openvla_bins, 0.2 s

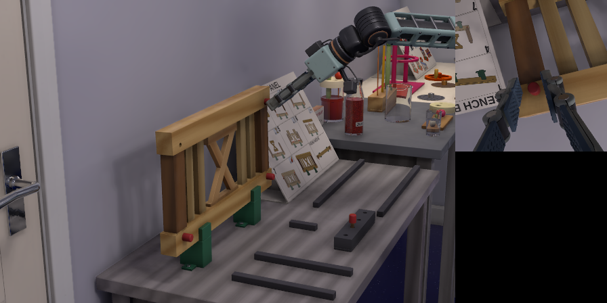R 120 -121 1778, -69 53 49, -42 26 -87, 29. Base. Camera 1419, -2 -96 -28

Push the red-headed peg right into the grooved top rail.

123 127 130 128 128 128 54 128 128 128
